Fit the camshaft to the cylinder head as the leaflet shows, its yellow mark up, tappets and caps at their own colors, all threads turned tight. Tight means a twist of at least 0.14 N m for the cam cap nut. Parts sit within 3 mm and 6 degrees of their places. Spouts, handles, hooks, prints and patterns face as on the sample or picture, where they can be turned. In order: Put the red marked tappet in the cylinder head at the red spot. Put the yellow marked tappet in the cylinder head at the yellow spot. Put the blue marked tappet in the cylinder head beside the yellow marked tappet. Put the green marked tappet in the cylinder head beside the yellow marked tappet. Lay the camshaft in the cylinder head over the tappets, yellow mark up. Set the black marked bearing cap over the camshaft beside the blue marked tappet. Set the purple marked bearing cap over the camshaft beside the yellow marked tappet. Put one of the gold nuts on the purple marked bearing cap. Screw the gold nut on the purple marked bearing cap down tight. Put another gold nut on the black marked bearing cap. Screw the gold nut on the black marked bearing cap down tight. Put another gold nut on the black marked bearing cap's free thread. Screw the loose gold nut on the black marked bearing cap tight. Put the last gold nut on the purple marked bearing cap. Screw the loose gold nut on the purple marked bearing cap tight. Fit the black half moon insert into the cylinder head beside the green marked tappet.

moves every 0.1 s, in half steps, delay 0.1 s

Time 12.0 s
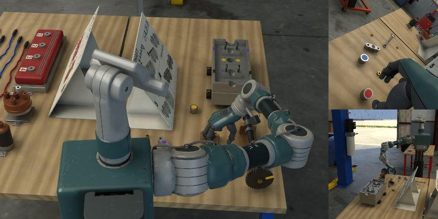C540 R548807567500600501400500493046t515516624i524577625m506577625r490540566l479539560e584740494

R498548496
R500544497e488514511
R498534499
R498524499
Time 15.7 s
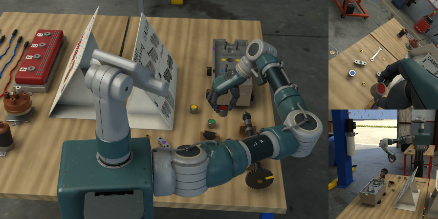C540 R548763567500600500400500493023t515528624i524566625m507565625r490542556l478542551e588726493

R497478497
hold
hold
hold
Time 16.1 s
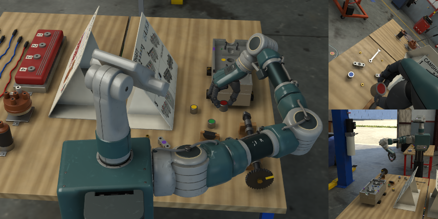C540 R548761567500600500400500493023t515528624i524566625m507565625r490542556l478542551e587725494

hold
B499497502
B497494505
B495490508
B494487510
B493483512
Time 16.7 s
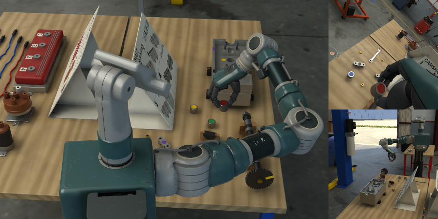C540 R548761567500600500400500492023t515528624i524566625m507565625r490542556l478542551e590725494

B491480515
B490477517
B489474520
B488472522
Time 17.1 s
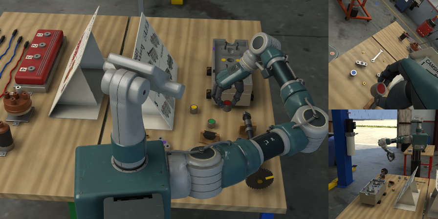C540 R551761567500600500401500487023t515528624i524566625m507565625r490542556l478542551e597725497

B486469524
B485466526
B484463528
B484461529
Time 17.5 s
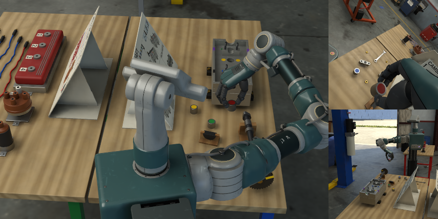C540 R555761568500600500402500480023t515528624i524566625m507565625r490542556l478542551e606725501

B483459531
B482457533
B481455535
B480453535
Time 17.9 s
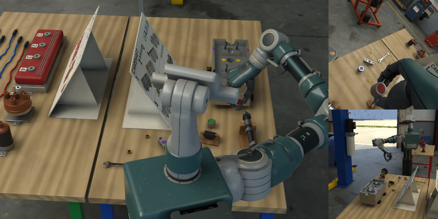C540 R561761569500600500404500471023t515528624i524566625m507565625r490542556l478542551e618725507

R500498497 B480451536
B479450538
B479449539
B478449540
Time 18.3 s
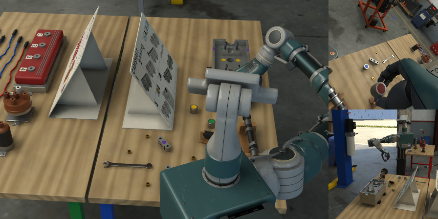C540 R567761571500600500408500461023t515528624i524566625m507565625r490542556l478542551e630725516

B478448540
B478447540
B478446540
B478446540
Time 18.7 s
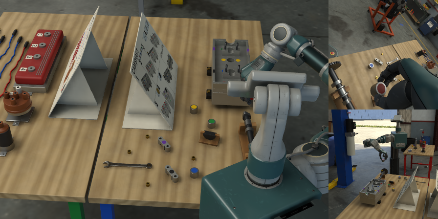C540 R573761573500600500413500450023t515528624i524566625m507565625r490542556l478542551e643725527

B478447540
B478448540
B479448540
B479448539
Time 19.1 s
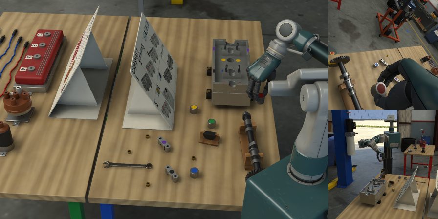C540 R579761577500600500420500440023t515528624i524566625m507565625r490542556l478542551e654725539

B479449538
B479451537
B480453536
Ri499493498m499491496 B481454535
